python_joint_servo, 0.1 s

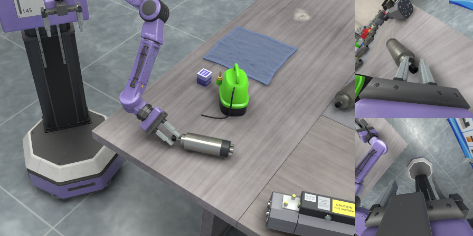R joints 143 4 65 84 114 100 -147, 420 50 1156, 0 0 -100, 0 -100 0, 94. L joints 83 32 49 76 -5 80 57, 666 349 789, 73 55 -41, 14 -70 -70, 27. Torso joints 741. Camera 1751 -13 2007, -68 23 -70, 31 95 2
right.servo_j([2.492, 0.076, 1.128, 1.467, 1.990, 1.744, -2.570])
right.gripper.move(0.094)
left.servo_j([1.449, 0.564, 0.864, 1.333, -0.087, 1.389, 1.002])
left.gripper.move(0.027)
torso.move(0.741)

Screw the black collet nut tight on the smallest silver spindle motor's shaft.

right.servo_j([2.488, 0.069, 1.126, 1.456, 1.990, 1.747, -2.576])
left.servo_j([1.407, 0.599, 0.884, 1.340, -0.194, 1.364, 1.192])
left.gripper.move(0.026)
